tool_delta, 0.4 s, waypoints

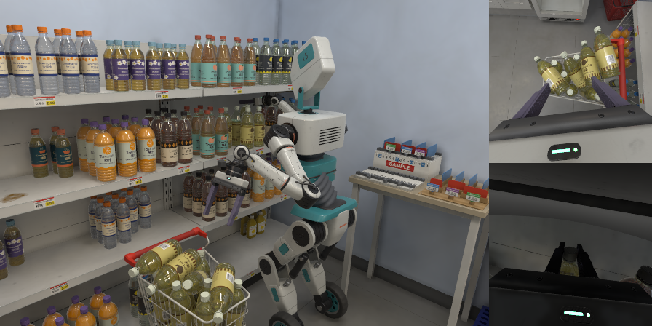R -2 267 2374, -82 14 56, 57 0 83, 30. L -85 572 1219, -32 89 -31, -81 -9 58, 106. Base. Camera 1423, 1 28 96, 100 -3 0

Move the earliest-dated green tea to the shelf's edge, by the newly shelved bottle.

R482525353470500504470 L500499500500500500500 B500500500
